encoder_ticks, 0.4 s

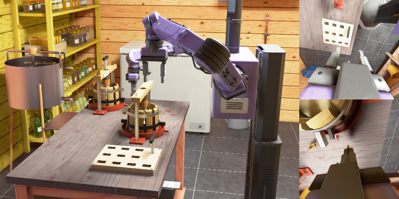R joints 105 66 60 73 -52 -91 34, 539 -508 76, 0 -1 -100, -5 -100 1, 5. L joints 154 59 60 121 -9 -122 3, 361 219 341, 0 0 -100, -100 9 0, 56. Torso joints 700. Base. Camera 230 1738 712, 9 -95 -28, -100 -10 0
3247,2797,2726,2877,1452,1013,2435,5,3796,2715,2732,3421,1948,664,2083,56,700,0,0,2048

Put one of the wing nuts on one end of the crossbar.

3392,2842,2786,3042,1548,768,2418,0,3797,2717,2732,3422,1948,664,2083,56,700,0,0,2048
